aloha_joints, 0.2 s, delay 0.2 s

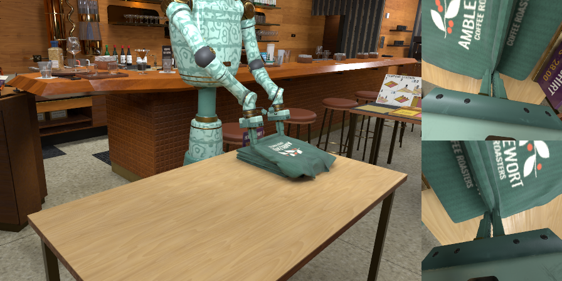R joints 47 6 -110 59 53 -57 11, 383 -45 114, 26 0 -97, 97 0 26, 6. L joints 7 15 -35 74 29 -70 -38, 374 189 113, 25 0 -97, -97 -1 -25, 5. Torso joints 646. Base. Camera 1349 -1267 597, -69 66 -30, 69 72 3
[0.131, 0.268, -0.604, 1.294, 0.507, -1.226, -0.666, 0.05, 0.820, 0.096, -1.924, 1.030, 0.928, -1.000, 0.188, 0.06, 0.646, 0.000, 0.000, 0.000]

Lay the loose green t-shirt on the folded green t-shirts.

[0.123, 0.266, -0.604, 1.287, 0.528, -1.246, -0.668, 0.04, 0.805, 0.093, -1.921, 1.022, 0.955, -0.998, 0.165, 0.03, 0.646, 0.000, 0.000, 0.000]
